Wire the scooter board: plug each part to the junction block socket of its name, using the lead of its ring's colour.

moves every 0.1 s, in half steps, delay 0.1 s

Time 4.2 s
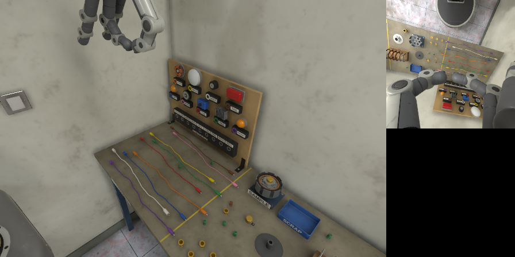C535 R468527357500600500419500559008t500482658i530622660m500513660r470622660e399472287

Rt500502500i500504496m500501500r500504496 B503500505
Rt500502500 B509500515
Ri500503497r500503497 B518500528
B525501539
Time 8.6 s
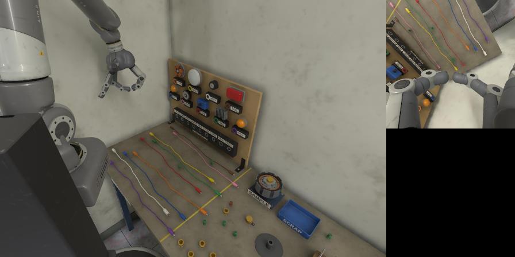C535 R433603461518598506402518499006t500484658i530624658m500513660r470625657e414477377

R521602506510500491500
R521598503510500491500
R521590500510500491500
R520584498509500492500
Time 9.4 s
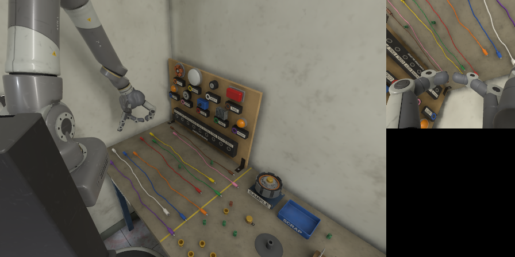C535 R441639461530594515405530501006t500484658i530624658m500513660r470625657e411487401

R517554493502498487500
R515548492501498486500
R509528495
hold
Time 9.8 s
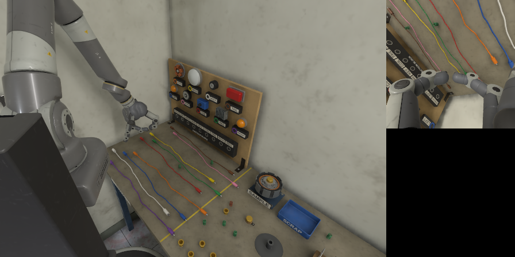C535 R445650459538591516408538500006t500484658i530624658m500513660r470625657e396497413

hold
hold
R504520496500500494500e462526518
R510540491499498490500e409562535
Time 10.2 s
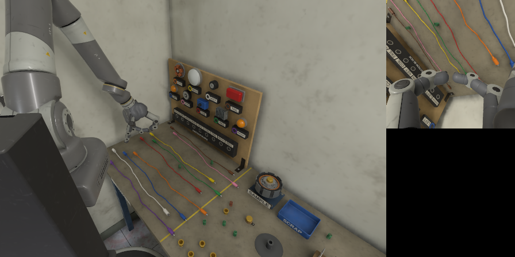C535 R445651459539591517408539501006t500484658i530624658m500513660r470625657e393498414

R514546485499498490500
R513536488502496490500
R518530490503494492500
R520530490506490495500e392614508
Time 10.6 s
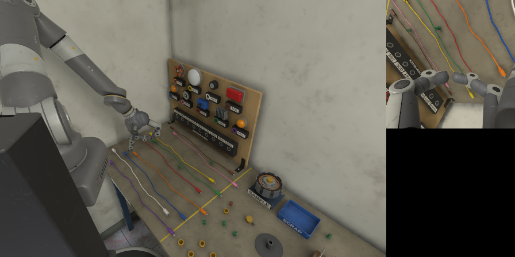C535 R449660456544588518411545498006t500484658i530624658m500514660r470625657e370515420

R525532486506488498500e413616507
R528530483504484499500e444606512
R531528481503482503500e478588520
R537526481504478507500e507572532
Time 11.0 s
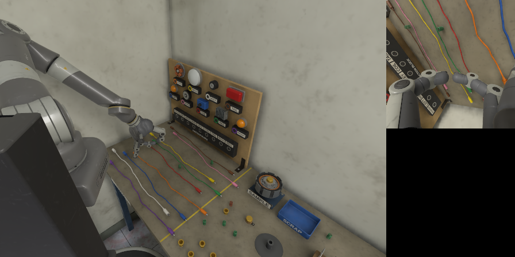C535 R454667453543587525412546491006t500484658i530624658m500514660r470625657e353538423

R538522480502476511500e537556542
R539520481499474514500e559540549
R541518480495472515500
R541514480490470519500
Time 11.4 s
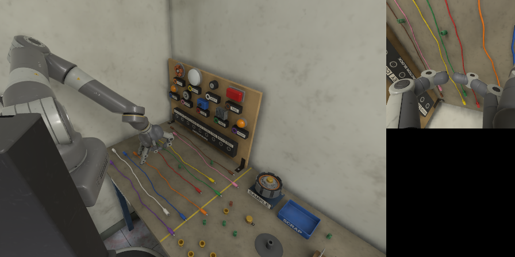C535 R463672449528591532412537472006t500484658i530624658m500514660r470625657e364552434

R542510481487470522500
R541504483484472522500
R538500485482476519500
R535496488478478517500e567508518
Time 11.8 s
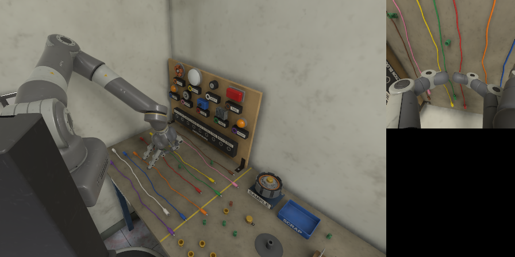C535 R471673445510596526415522452006t500484658i530624658m500514660r470625657e381552441

R533494489475480517500e553514515
R533492492472482514500
R530492492470484511500
R523502493471488510500
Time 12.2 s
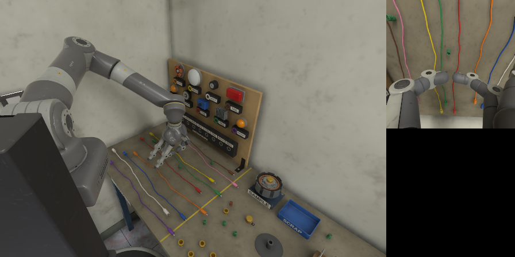C535 R479672442495600504423498436006t500484658i530624658m500514660r470625657e396556445

R516520497475492508500
R508552501486496505500
R503574500
R499566499
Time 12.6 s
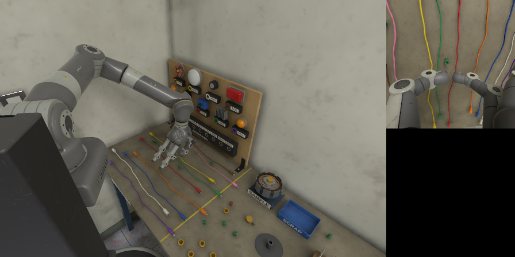C535 R481680442490599491426487434006t500484658i530624658m500514660r470625657e401562446

R500544500
R500522500
hold
hold
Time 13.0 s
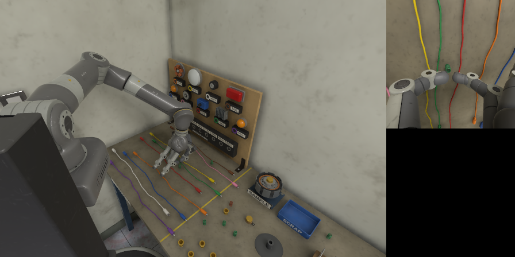C535 R481688441491599492426487434006t500484658i530624658m500514660r470625657e403568447

hold
hold
Rt500495500m500505500
Rt500494500m500506500
hold
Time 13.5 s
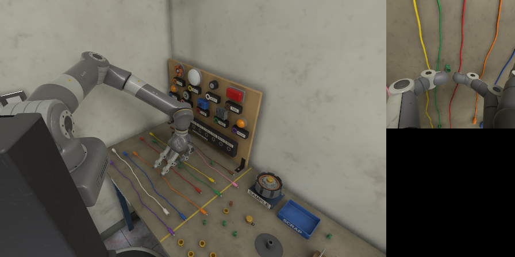C535 R481688441491599492426488434009t500483658i530624658m500515660r470625657e403568447

hold
hold
hold
R500504500e496510501
R503514503
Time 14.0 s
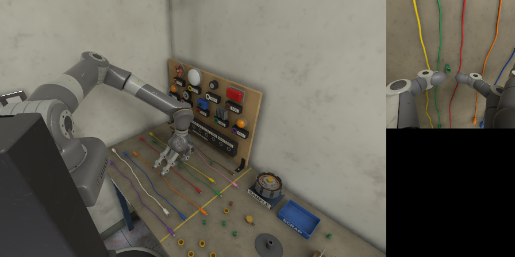C535 R481688441491599492426488434017t500479657i530624658m500519660r470625657e402569447

R504524504
R501528501
R500528500
R500524500
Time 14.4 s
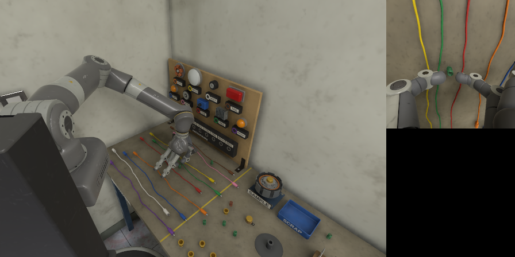C535 R481693442491599492426487434018t500479658i530624658m500519660r470625657e404573447

R500518500
hold
hold
Rt500506500m500495500
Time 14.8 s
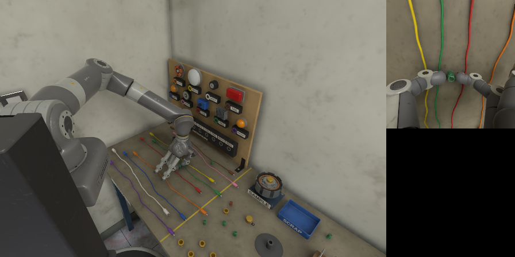C535 R481697442491599492426488434018t500479658i530624658m500519660r470625657e405575447

R500500500
Rt500505500m500495500
Rt500501500i500500499m500498499r500499501
Rt500501499i500498502m500496497r500497503
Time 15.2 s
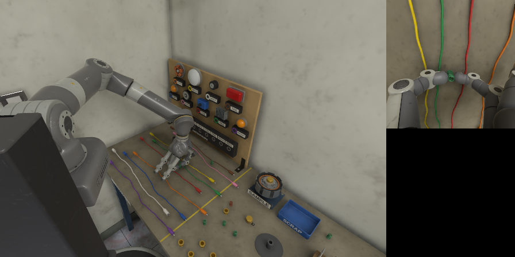C535 R481697442491599492426488434010t500483658i530624658m500516660r470625657e404575447

Rt500503498i500494505m500493496r500492507
Ri500492506r500491508
Rt500504498i500491507r500491507
Ri500492506r500491507
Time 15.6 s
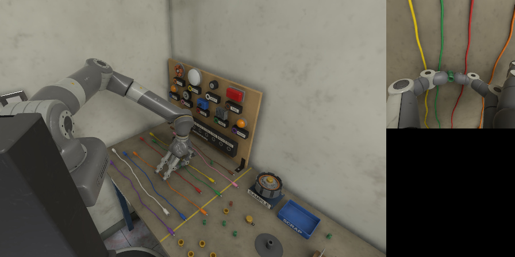C535 R481697442491599492426488434009t500483657i530617663m500515659r470619662e404575447

Rt500504498i500492505r500492505
Rm500494497r500493505
R500498500i500495503
R500488500i500494504r500494503
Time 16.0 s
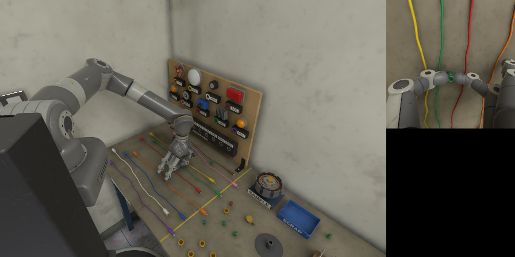C535 R481697442491599492426488434008t500483657i530607670m500515659r470609670e404575447

R500476497t500504498i500493504r500498501
R505462493i500495502r500499500
R514454485499500501500i500499500r500496502
R529452466494500502500i500498501m500494498
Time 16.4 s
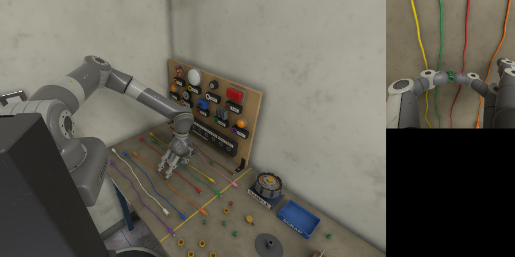C535 R482692441491599492426488434008t500483657i530600674m500515659r470605672e404571447

R544458447490500504500i500496502r500495503e533494501
R556468437487498506500r500496502
R564480430484494509500
R567490428483492507500
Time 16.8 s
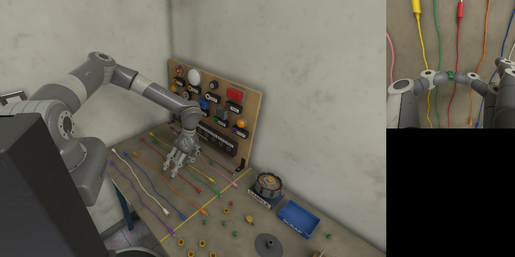C535 R491682431488598485427482435008t500483657i530597675m500515660r470600675e411569447

R565494426483490507500t500505498i500498501m500493497r500498500
R564496427487488506500
R563498426491488505500r500498501e565532486
R563498423496490504500e558530484
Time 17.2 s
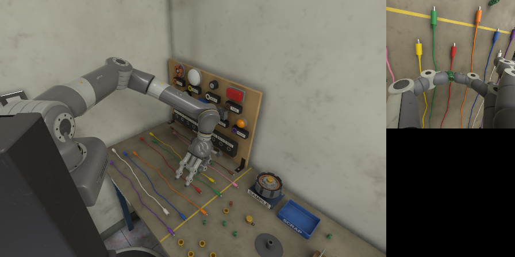C535 R505681415484595473433469432008t500484657i530596676m500515660r470596675e427574445

R560500423501490501500
R560500423507488499500
R557504420510488496500
R557504420514490495500
